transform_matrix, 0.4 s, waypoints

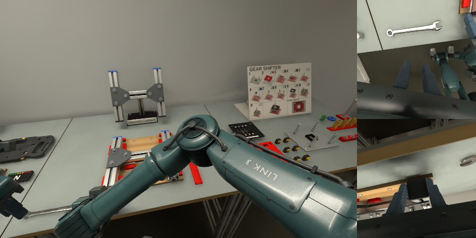R 418 162 881, 71 1 -71, -1 100 0, 39. L 349 336 992, 0 0 -100, -35 -94 0, 24. Base. Camera 116 -16 1382, 79 -15 -59, -18 -98 0
right matrix: -0.706 -0.015 0.708 0.418 -0.007 1.000 0.013 0.162 -0.709 0.004 -0.706 0.881; gripper: 0.039
left matrix: 0.938 -0.345 0.001 0.349 -0.345 -0.938 -0.002 0.336 0.001 0.001 -1.000 0.992; gripper: 0.024
base: 0.000 0.000 0.000

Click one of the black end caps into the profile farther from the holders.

right matrix: -0.699 -0.015 0.715 0.417 -0.008 1.000 0.012 0.161 -0.715 0.003 -0.699 0.881; gripper: 0.054
left matrix: 0.938 -0.346 0.001 0.348 -0.346 -0.938 -0.001 0.335 0.002 0.001 -1.000 0.992
